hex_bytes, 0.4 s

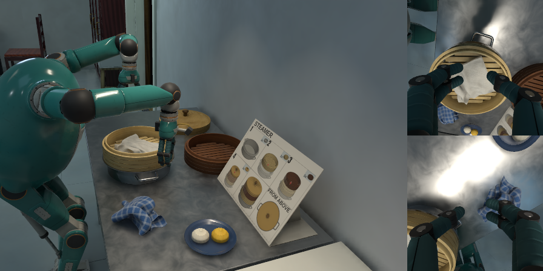R -93 571 1024, -1 100 -6, -19 -6 -98, 33, tips 0 -25 145, 12 24 146, -12 25 146. L -293 500 1382, -2 100 -3, 83 3 56, 36, tips 0 27 145, 12 -26 146, -12 -26 147. Base. Camera 764, 2 42 91, 100 -6 0

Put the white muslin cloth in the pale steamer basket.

4204077A07A97EC987B548008008008008008008008008006A76CD9088307DE610B6E800800800800800800800800800800800800
